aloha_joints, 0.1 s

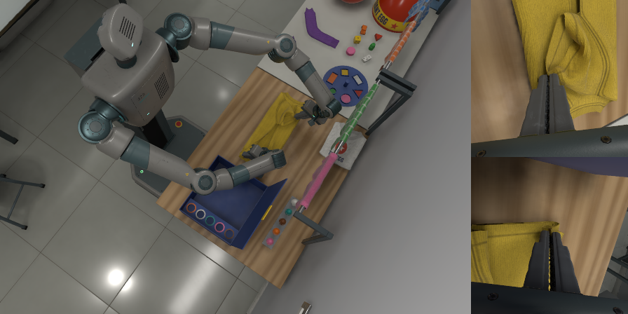R joints 63 -6 -85 51 -86 97 -32, 493 111 28, -58 1 -81, -81 0 58, 3. L joints 73 38 -100 51 99 -92 -76, 604 431 32, -46 0 -89, -89 0 46, 2. Torso joints 777. Base. Camera 711 -343 1586, -15 26 -95, 83 55 1
[1.274, 0.656, -1.739, 0.896, 1.721, -1.612, -1.335, 0.01, 1.092, -0.111, -1.490, 0.897, -1.498, 1.698, -0.556, 0.03, 0.777, 0.000, 0.000, 0.000]

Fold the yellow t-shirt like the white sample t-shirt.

[1.275, 0.662, -1.738, 0.906, 1.718, -1.604, -1.331, 0.04, 1.095, -0.097, -1.496, 0.939, -1.513, 1.681, -0.530, 0.03, 0.777, 0.000, 0.000, 0.000]
